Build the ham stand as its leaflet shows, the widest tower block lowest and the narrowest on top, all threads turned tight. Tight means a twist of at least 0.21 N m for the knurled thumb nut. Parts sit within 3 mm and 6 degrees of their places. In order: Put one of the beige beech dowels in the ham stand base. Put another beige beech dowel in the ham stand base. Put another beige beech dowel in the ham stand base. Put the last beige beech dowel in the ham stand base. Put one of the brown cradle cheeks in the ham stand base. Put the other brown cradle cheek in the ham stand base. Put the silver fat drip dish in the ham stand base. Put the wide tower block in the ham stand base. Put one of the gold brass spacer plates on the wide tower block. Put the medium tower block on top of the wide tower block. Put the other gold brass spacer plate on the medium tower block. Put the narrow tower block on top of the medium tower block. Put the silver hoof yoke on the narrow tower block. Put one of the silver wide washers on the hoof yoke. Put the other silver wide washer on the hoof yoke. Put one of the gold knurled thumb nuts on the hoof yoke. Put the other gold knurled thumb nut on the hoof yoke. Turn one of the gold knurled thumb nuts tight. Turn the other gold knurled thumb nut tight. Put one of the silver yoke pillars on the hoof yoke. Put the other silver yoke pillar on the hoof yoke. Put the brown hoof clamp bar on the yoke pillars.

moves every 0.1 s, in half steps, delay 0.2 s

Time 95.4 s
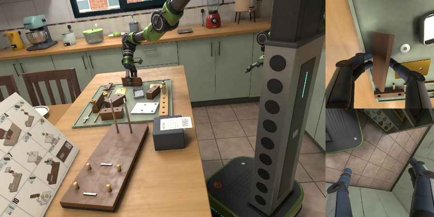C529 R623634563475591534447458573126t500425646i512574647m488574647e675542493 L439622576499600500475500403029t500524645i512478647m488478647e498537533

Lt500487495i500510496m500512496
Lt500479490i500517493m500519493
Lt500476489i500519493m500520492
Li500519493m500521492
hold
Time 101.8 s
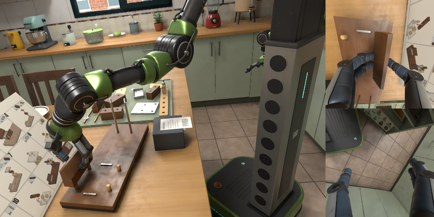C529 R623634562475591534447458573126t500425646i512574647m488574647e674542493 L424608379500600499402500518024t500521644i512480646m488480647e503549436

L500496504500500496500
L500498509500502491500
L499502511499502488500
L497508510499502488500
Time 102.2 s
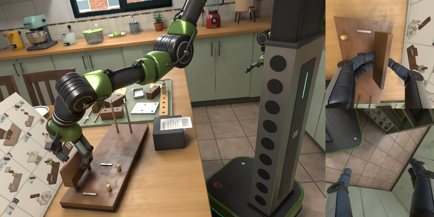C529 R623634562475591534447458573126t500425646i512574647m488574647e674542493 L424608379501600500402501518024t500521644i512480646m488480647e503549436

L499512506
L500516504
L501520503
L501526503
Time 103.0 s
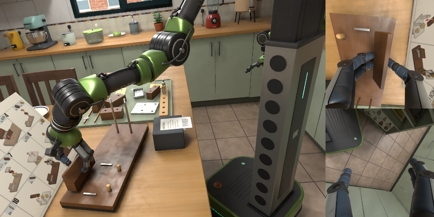C529 R623634562475591534447458573126t500425646i512574647m488574647e674542493 L423614381507600500402507519024t500521644i512480646m488480647e500546435

L502504501
hold
hold
hold
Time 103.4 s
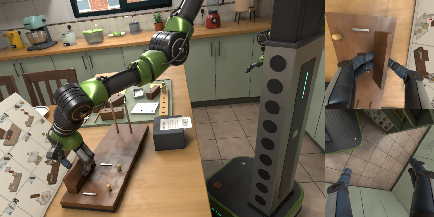C529 R623634562475591534447458573126t500425646i512574647m488574647e674542493 L423616380507600499402507519024t500521644i512480646m488480647e500546435

hold
Lt500484494i500515494m500517494
Lt500494498i500505498m500506498
L501498503t500501500i500499500m500499500
Lt500502500i500498500m500498500
Lt500503500i500497500m500497500
Lt500504500i500496500m500496500
L501496503t500510501i500491500m500490500
L501492503t500507501
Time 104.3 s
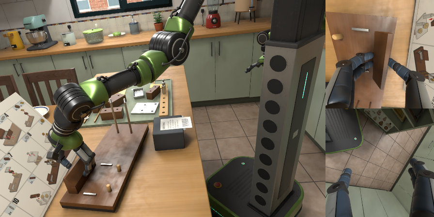C529 R623634562475591534447458573126t500425646i512574647m488574647e674542493 L423616380507600500402507519030t500524645i512477647m488477647e500546435

L502476501
L501456503
L500436509t500501500
L495426522500498500500
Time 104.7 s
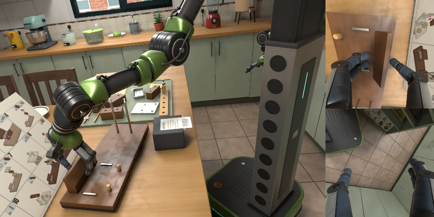C529 R623634562475591534447458573126t500425646i512574647m488574647e674542493 L423615381507600500402507519045t500532646i512470647m488469647e500546435

L482434556502496501500
L467446591501494503500m500501500
L456464626501492503500
L448474649500490504500
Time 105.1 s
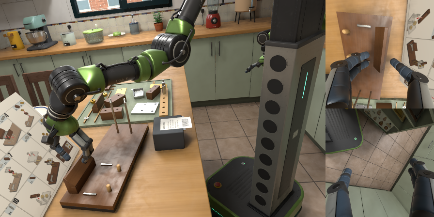C529 R623634562475591534447458573126t500425646i512574647m488574647e674542493 L422604384506600500402506518047t500533646i512469647m488468647e501548437

L443486662500490504500
L440492668500490504500
L442498669500490504500
L441504666502488505500
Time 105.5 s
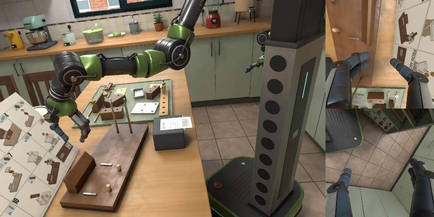C529 R623634563475591534447458573126t500425646i512574647m488574647e674542493 L414601406504600500401504513047t500533646i512469647m488469647e502554448

L445512659502490505500
L450518646502490505500
L460524617500492504500
L471526584
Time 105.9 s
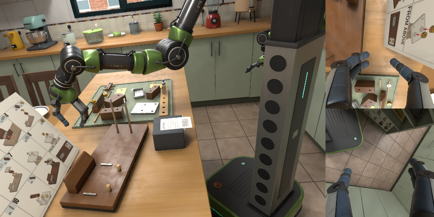C529 R623634563475591534447458573126t500425646i512574647m488574647e675542493 L406601428502600500400502508047t500533646i512469647m488469647e502557460

L485522549
hold
hold
hold
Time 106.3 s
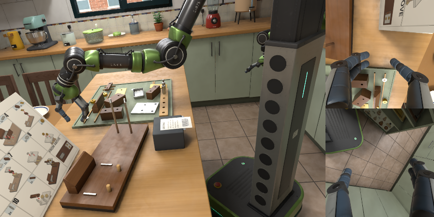C529 R623634563475591534447458573126t500425646i512574647m488574647e675542493 L401605444501600500400501505047t500533646i512469647m488469647e501558466

hold
hold
L502498501
hold
L501498503
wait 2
B502498500
B508493500
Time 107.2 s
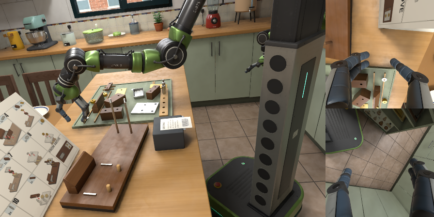C529 R623634563475591534447458573126t500425646i512574647m488574647e675542493 L401606445501600500400501505047t500533646i512469647m488469647e501558466

B517486500
B527478500
B536470500
B543464500
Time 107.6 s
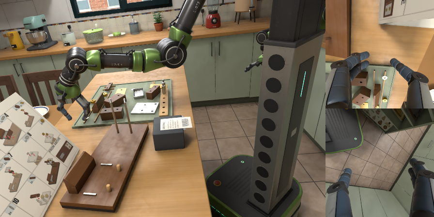C529 R623633567475591535447457573126t500425646i512574647m488574647e674542497 L401606449501600501400500505047t500533646i512469647m488469647e501559471

B548460500
B551458500
B553456500
L501500498 B553456500
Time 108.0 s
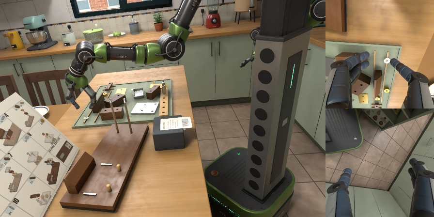C529 R624634592475591534447458573126t500425646i512574647m488574647e674542518 L401606475501600500400501505047t500533646i512469647m488469647e502559492

B551458499
B547461499
B542465500
B535471500
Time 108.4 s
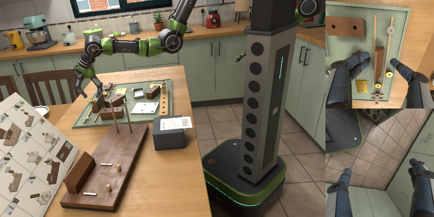C529 R624634620475591534447458574126t500425646i512574647m488574647e675542547 L401606503501600500400501505047t500533646i512469647m488469647e502558520

B526478500
B517485500
hold
hold
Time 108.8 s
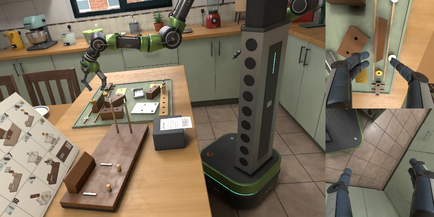C529 R625634638475591534447458574126t500425646i512574647m488574647e676542566 L402606521501600500400501505047t500533646i512469647m488469647e502558540

hold
hold
hold
hold
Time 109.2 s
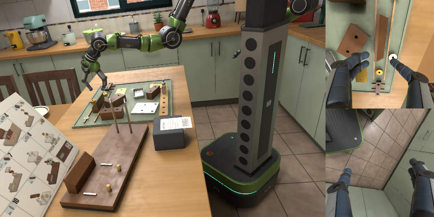C529 R625634638475591534447458573126t500425646i512574647m488574647e676542568 L402606521501600500400501505047t500533646i512469647m488469647e502559542

hold
hold
hold
hold
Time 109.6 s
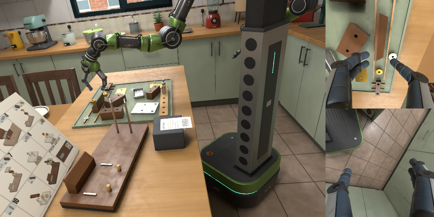C529 R625634639475591534447458573126t500425646i512574647m488574647e676542568 L402606521501600500400501505047t500533646i512469647m488469647e502559542

L503502495
L505504491
L504510488
L505514491499498502500
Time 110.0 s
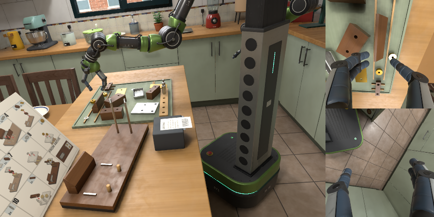C529 R625634638475591534447458573126t500425646i512574647m488574647e676542569 L402606521501600500400501505047t500533646i512469647m488469647e502558542

hold
hold
hold
L502500501500500500500
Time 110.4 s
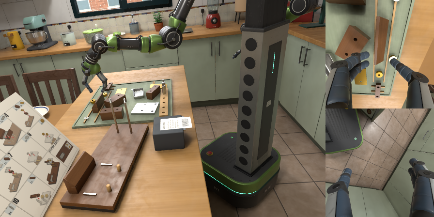C529 R625634638475591534447458573126t500425646i512574647m488574647e676542568 L402608519500600500400500504047t500533646i512469647m488469647e503559542

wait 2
L501514503t500496500i500504500m500505500
L501530503t500495500i500505500
L500548504t500498500i500501500m500501500
L501558503t500493499i500505499m500506499
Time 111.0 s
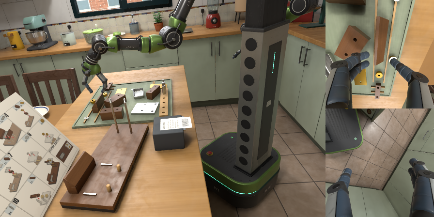C529 R625634638475591534447458573126t500425646i512574647m488574647e676542568 L402609519500600500400500504045t500532646i512469647m488469647e503559542

L501560503t500499500i500501500m500501500
L502556501t500494498i500505499m500506498
L502540501t500501500i500500501m500499500
Lm500499500
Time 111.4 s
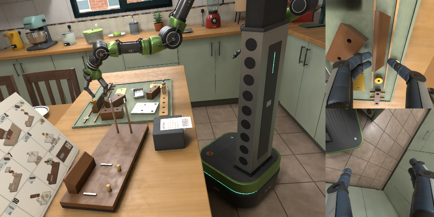C529 R625634638475591534447458573126t500425646i512574647m488574647e676542568 L402617519500600500400500504035t500526645i512474646m488475647e503559542

hold
hold
hold
Li500500499
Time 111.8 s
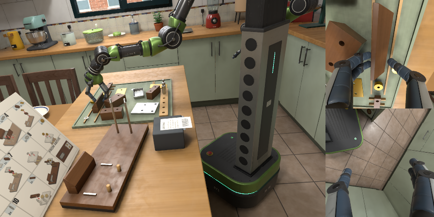C529 R625634638475591534447458573126t500425646i512574647m488574647e676542568 L402622519500600500400500504035t500527645i512474647m488475646e502558542

Lt500497500i500506499m500504500
Lt500496500m500505500
Lt500496500i500505500
Lt500496500i500504500m500505500
Lt500501500i500499500m500505500
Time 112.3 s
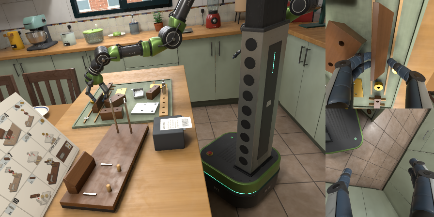C529 R625634638475591534447458573126t500425646i512574647m488574647e676542568 L402622520500600500400500504031t500525645i512477646m488477646e503559542

Lt500496499i500503499m500503499
Lt500487495i500510496m500509496
Lt500477491i500517494m500515494
Lt500477490i500518494m500517493
Li500518494m500518494
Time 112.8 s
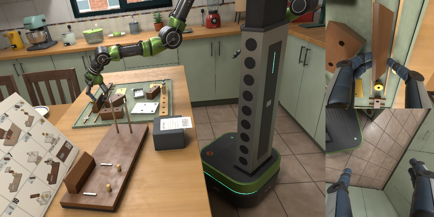C529 R625634638475591534447458573126t500425646i512574647m488574647e676542568 L402622520500600500400500504026t500523645i512479646m488480646e503559542

hold
hold
L502480501m500518493
L502458501
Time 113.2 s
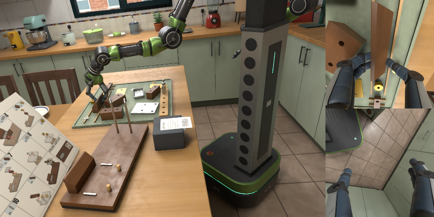C529 R625634638475591534447458573126t500425646i512574647m488574647e676542568 L402622520500600500400500504024t500521644i512479646m488480646e503559542

L502422501
L503394499
L503374499
L503370499
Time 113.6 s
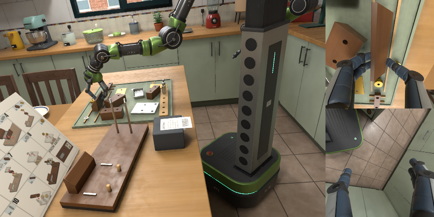C529 R625634638475591534447458573126t500425646i512574647m488574647e676542568 L402618520500600500400500504024t500521644i512479646m488480646e503559542

L502386501
L502412501
L502444501
hold
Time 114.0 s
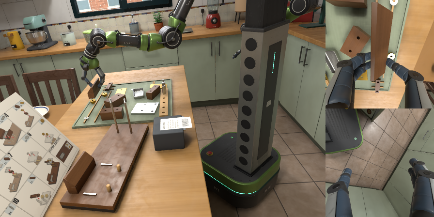C529 R625634638475591534447458573126t500425646i512574647m488574647e676542568 L402602519500600500400500504024t500521644i512479646m488480646e502558542

hold
hold
hold
hold
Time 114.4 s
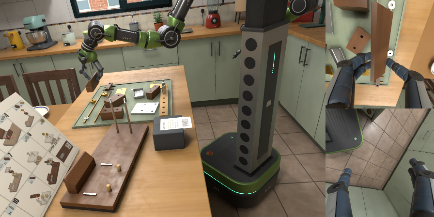C529 R625634638475591534447458573126t500425646i512574647m488574647e676542568 L402593519500600500400500504024t500521644i512479646m488480646e501557541

hold
B496502500
B489506500
B481512500
B473517500
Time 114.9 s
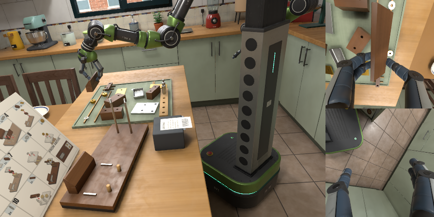C529 R625634638475591534447458573126t500425646i512574647m488574647e676542568 L402593519500600500400500504024t500521644i512479646m488480646e501557541

B465521500
Lt500480492i500519493 B457525501
B452529501
B447532501
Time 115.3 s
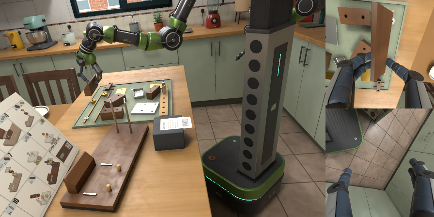C529 R627634624475591534447458573126t500425646i512574647m488574647e678542556 L404593505500600500400500504024t500521644i512479646m488480646e502557529

B443534500
B440535500
B438537500
B437538501
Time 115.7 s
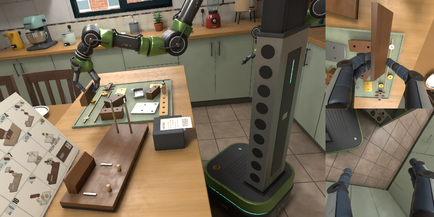C529 R630634598475591534446458573126t500425646i512574647m488574647e681542532 L408593479500600500400500504024t500521644i512480646m488480646e506557504

B437538501
B438537501
B440535500
B444533500
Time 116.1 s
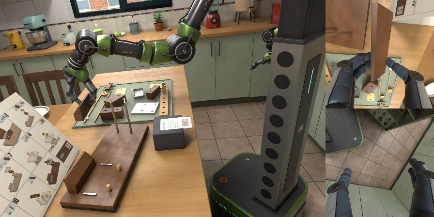C529 R634634568475591534446458573126t500425646i512574647m488574647e685542502 L412593448500600500400500504024t500521644i512480646m488480646e510557474

B449531501
B454528501
B460524500
B467519500
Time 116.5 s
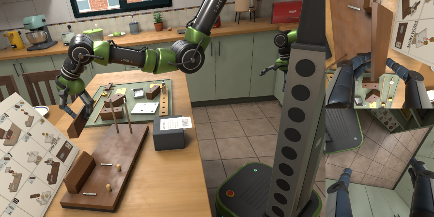C529 R638634542475591534446458573126t500425646i512574647m488574647e689542475 L416593421500600500400500503024t500521644i512480646m488480646e514557447

B475515500
B483510501
B491506500
hold
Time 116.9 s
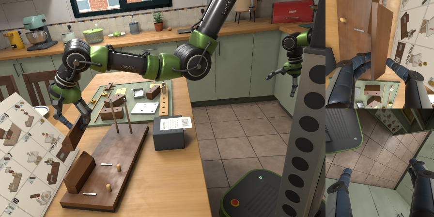C529 R640634527475591534446458573126t500425646i512574647m488574647e691542458 L418593406500600501400500503024t500521644i512480646m488480646e517557431

hold
hold
hold
hold
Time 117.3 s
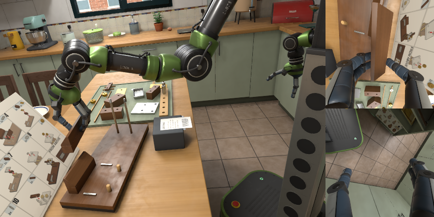C529 R640634526475591534446458573126t500425646i512574647m488574647e691542456 L418593406500600500400500503024t500521644i512480646m488480646e517557428

L505498496
L518498487500502500500
L536500474500504500500
L566502453500508500500
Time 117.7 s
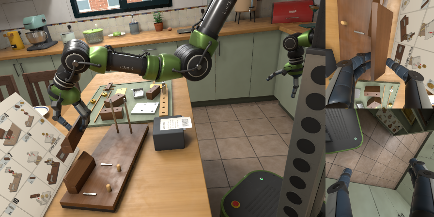C529 R640634526475591534446458573126t500425646i512574647m488574647e692542456 L418593405500600500400500503024t500521644i512480646m488480646e517557428

L594506434500512500500
L618516418500516500500
L631526411500516500500
L628544416500516500500
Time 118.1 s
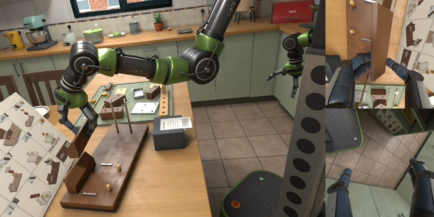C529 R640634526475591534446458573126t500425646i512574647m488574647e692542456 L428594398500600500400500508024t500521644i512480646m488480646e522560426

L613560428500514500500
L582568453
L551564473500508500500
L526544489
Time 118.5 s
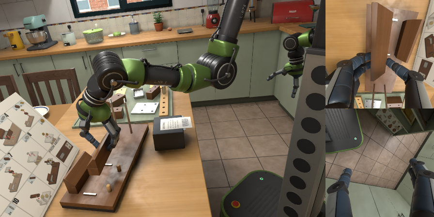C529 R640634526475591534446458573126t500425646i512574647m488574647e692542456 L446600385500600500401500516024t500521644i512480646m488480646e535565425

L512524495498502499500
L504508500
hold
hold
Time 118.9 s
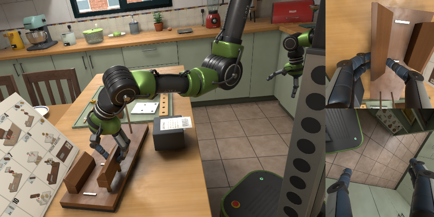C529 R640634526475591534446458573126t500425646i512574647m488574647e692542456 L450608382500600500402500518024t500521644i512480646m488480646e539567425

Lt500481493i500520492m500519492
hold
hold
hold
L501498503
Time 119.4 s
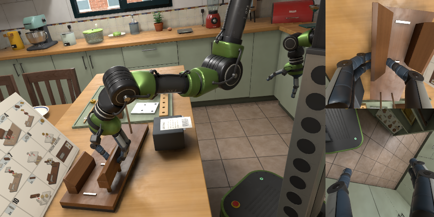C529 R640634526475591534446458573126t500425646i512574647m488574647e692542456 L450608383500600500402500518024t500521644i512480646m488480646e539567425

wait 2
L502504505496502500500
L502508508494504499500
L502516508494504499500
L502520505
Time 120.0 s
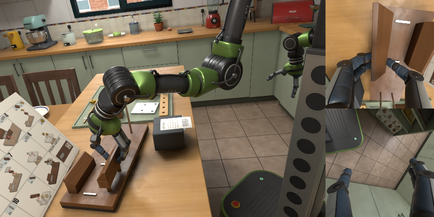C529 R640634526475591534446458573126t500425646i512574647m488574647e692542456 L450608383500600499402500518024t500521644i512480646m488481646e539567425

L501526503
L502530501
L502534501
L502534501
